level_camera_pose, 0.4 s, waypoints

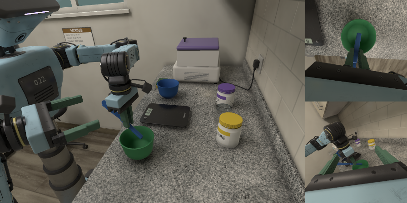R -184 227 363, 81 7 58, 57 14 -81, 110. L -114 366 495, 2 100 -1, -43 0 -90, 15. Camera 506, -4 50 86, 100 8 0
R454557341581507558557514419110 L472591374502600499457500410015

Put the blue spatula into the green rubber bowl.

L472605374502600499457500410000
